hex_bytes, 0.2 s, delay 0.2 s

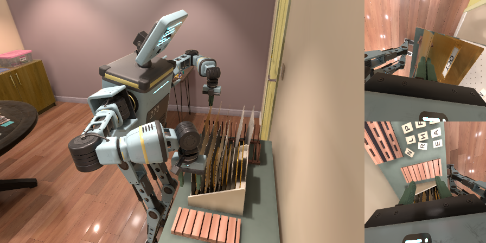R -2 610 622, 1 100 1, -96 1 27, 50. L 153 668 1396, -6 100 2, 96 6 -27, 2. Base. Camera 1686, -2 49 87, 100 5 0

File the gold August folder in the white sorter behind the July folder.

8008008008008008008B68287D15B37FE80E7FDFFF800800800
